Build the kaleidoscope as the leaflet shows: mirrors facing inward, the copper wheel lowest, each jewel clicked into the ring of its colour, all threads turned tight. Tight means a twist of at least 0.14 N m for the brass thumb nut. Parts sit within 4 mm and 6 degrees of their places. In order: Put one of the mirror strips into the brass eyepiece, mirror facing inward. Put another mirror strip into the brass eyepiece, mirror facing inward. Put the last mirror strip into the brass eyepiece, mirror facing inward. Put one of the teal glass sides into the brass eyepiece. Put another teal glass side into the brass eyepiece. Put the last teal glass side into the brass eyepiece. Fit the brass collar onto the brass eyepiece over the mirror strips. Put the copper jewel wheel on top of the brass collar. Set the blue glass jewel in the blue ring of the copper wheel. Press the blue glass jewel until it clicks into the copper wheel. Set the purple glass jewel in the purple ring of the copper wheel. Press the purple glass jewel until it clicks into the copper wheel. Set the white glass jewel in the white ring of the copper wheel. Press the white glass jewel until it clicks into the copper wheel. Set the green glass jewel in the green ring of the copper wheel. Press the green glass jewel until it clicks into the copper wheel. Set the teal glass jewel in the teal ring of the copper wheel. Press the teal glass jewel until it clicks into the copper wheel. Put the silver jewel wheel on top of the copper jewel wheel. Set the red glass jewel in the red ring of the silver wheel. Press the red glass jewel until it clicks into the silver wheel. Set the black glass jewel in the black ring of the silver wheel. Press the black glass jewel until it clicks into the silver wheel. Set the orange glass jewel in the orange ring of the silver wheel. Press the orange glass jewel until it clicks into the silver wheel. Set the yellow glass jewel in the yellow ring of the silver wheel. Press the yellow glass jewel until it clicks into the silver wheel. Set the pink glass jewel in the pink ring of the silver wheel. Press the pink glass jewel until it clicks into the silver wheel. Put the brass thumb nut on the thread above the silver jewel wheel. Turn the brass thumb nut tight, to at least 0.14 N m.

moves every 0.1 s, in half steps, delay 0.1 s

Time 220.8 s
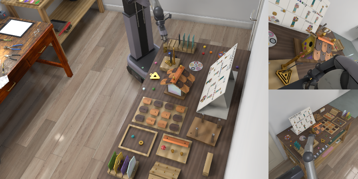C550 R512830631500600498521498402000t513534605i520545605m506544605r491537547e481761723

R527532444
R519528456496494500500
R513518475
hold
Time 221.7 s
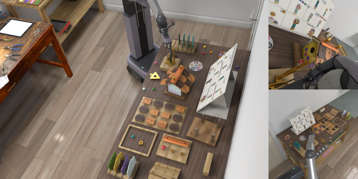C550 R517836620500600495526495404000t513534605i520545605m505544605r491537547e482774711

Rr500499500
hold
hold
Rr500499501
hold
Rr500499501
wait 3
R501498503500502500500
R501500503501504498500
R503502503501508498500
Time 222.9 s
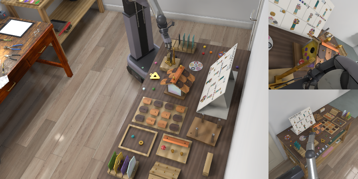C550 R517836620500600495526495403000t513534605i520545605m505544605r491534548e483774711

R503504503501510498500
hold
R501502503500506500500
R501502503
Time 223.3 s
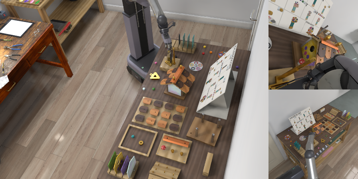C550 R518837620501600496521496402000t513534605i520545605m505544605r491534548e484775711

R501504503
R501504503
R501504503
R501506503
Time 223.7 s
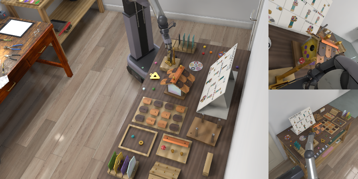C550 R518838620501600496520496402000t513534605i520545605m505544605r491534548e485775711

R501508503
R499510502
R499512502
R499512502
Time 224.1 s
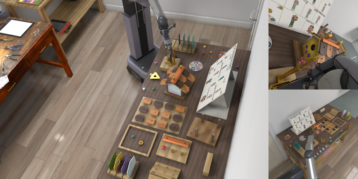C550 R518840620501600496520496402000t513534605i520545605m505544605r491534548e485776711

R499512502
R498508504
R500504504
hold
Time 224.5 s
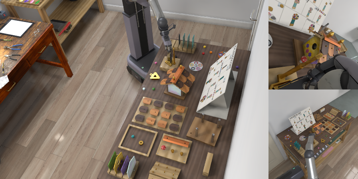C550 R518842620501600496520496402000t513534605i520545605m505544605r491534548e485777710

R501498503
hold
hold
hold
Re482494492
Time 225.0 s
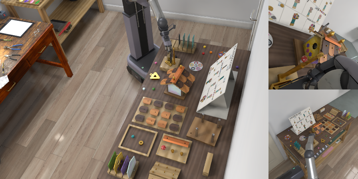C550 R518843620501600496520496402000t513534605i520545605m505544605r491534548e485777710

Re470492485
Re461492480
Re461494480
Re461496480
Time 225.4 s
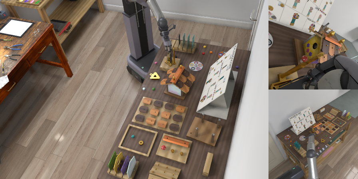C550 R518843620501600496520496402000t513534605i520545605m505544605r491534548e480776708

Re461500480
Re461502479
Re459506478
Rt501508498i499496499m500496498r500499500e461508479
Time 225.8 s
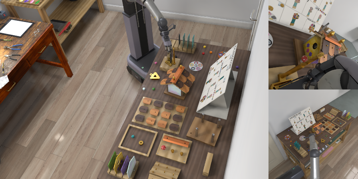C550 R518843620501600496520496402000t513534605i520545605m505544605r491534548e473776704

Rt500502499i500499499m500499499
Rt500499500i500501500m500501500r500501500
Rt500498500i500502500m500502500r500501500
Rt500497500i500504500m500503500
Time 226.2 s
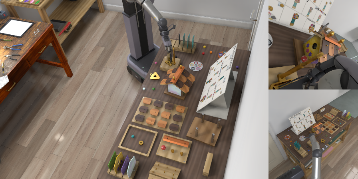C550 R518843620501600496520496402001t513532605i520546606m505546605r491534548e470777702

Rt500496500i500505500m500505500
Rt500495500i500505500m500506500r500499504
Rr500499505
Rr500499505
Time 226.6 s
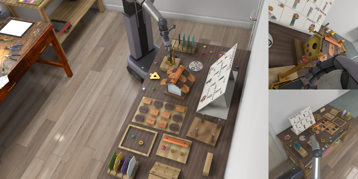C550 R518843620501600496520496402011t513528605i520552605m505551605r491534550e470777702

Rr500500504
hold
hold
R500490504r500500501
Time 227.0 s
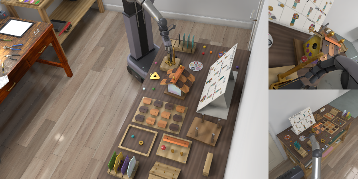C550 R518843620501600496520496402014t513526605i520552606m505553605r491534555e470777702

R500462509500504500500
R499438522500514500500
R496434553501532503500
R492450582500548504500
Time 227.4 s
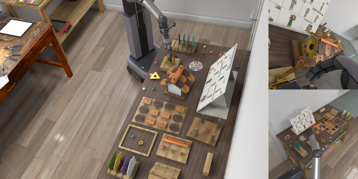C550 R517837621501600496516496401014t513526605i520552606m505553605r491534555e470774704

R490470587499554506500
R490484577500552504500e541462562
R489492565502550505500
R489496565503552503500
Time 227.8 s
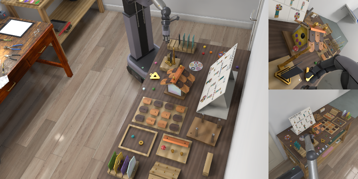C550 R516832636497600497483497402014t513526605i520552606m505553605r491534555e478763718

R488496573502562505500
R485494583504570506500
R476494590506580507500
R467494590507586505500e527498529
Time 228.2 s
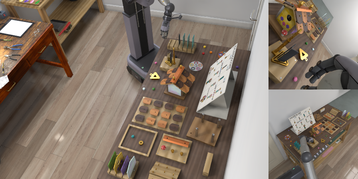C550 R513831649494600501446497416014t513526605i520552606m505553605r491534555e485762727

R459494589507590505500e515498520
R451494586507592503500
R442496582509592504500
R432496580510592502500
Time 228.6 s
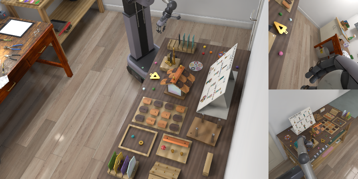C550 R505830664494599508411498455014t513526605i520552606m505553605r491534555e487761730

R423496576509592500500
R417496575509590500500
R414500571507582499500e463474505
R418508567507572499500
